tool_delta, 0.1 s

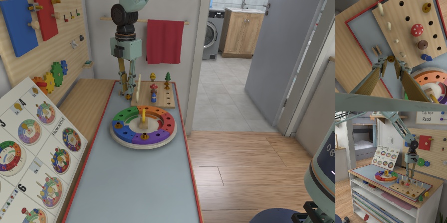R -169 482 988, 0 100 0, 85 0 -53, 29. Base. Camera 557, 3 52 85, 100 -6 0

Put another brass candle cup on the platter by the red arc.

R500501515 B500500500
